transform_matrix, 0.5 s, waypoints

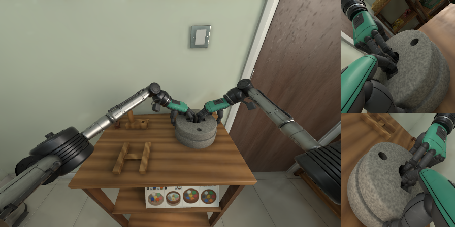R 635 -115 68, 3 13 -99, -9 99 13, 71, tips 15 4 124, 22 88 126, 7 90 125, -10 43 55, -22 42 51. L 622 11 69, 5 -16 -99, -14 98 -16, 71, tips 13 -3 124, 23 -88 126, 8 -90 126, -10 -43 55, -22 -42 51. Base. Camera 176 11 438, 81 11 -57, 12 -99 -2
right matrix: -0.995 -0.093 0.026 0.635 -0.089 0.988 0.130 -0.115 -0.038 0.127 -0.991 0.068; gripper: 0.071; thumb: 0.015 0.004 0.124; index: 0.022 0.088 0.126; middle: 0.007 0.090 0.125; ring: -0.010 0.043 0.055; little: -0.022 0.042 0.051
left matrix: -0.989 -0.137 0.051 0.622 -0.144 0.977 -0.156 0.011 -0.028 -0.162 -0.986 0.069; gripper: 0.071; thumb: 0.013 -0.003 0.124; index: 0.023 -0.088 0.126; middle: 0.008 -0.090 0.126; ring: -0.010 -0.043 0.055; little: -0.022 -0.042 0.051
base: 0.000 0.000 0.000

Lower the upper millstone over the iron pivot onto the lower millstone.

right matrix: -0.996 -0.085 0.032 0.633 -0.081 0.989 0.128 -0.119 -0.042 0.124 -0.991 0.118; gripper: 0.084; thumb: 0.015 -0.002 0.124; index: 0.023 0.097 0.126; middle: 0.006 0.096 0.126; ring: -0.010 0.042 0.059; little: -0.021 0.040 0.054
left matrix: -0.988 -0.144 0.056 0.622 -0.151 0.976 -0.155 0.017 -0.033 -0.162 -0.986 0.125; gripper: 0.082; thumb: 0.015 0.002 0.124; index: 0.023 -0.094 0.126; middle: 0.007 -0.096 0.126; ring: -0.010 -0.042 0.060; little: -0.022 -0.040 0.054
